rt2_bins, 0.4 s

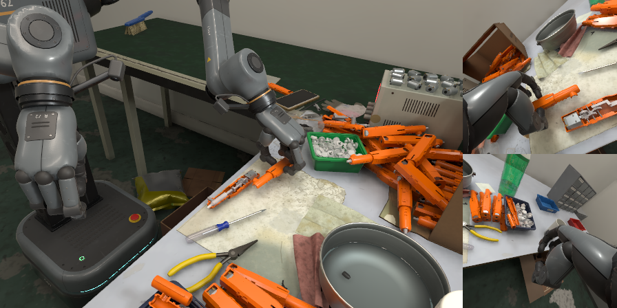R 602 -249 879, 1 0 -100, 72 -70 1, 10, tips 17 28 107, 26 64 109, 6 44 75, -13 40 66. L 739 118 778, 6 1 -100, -100 -3 -6, 10, tips 17 -27 107, 25 -64 109, 6 -45 63, -14 -43 56. Camera 956 -388 1192, -46 67 -57, 82 58 2

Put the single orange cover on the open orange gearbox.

0 128 128 128 128 128 128 228 128 128 128 128 128 128 128 128 128 128 128 128 116 109 129 126 124 132 255 128 128 128 128 128 128 128 128 128 128 128 128
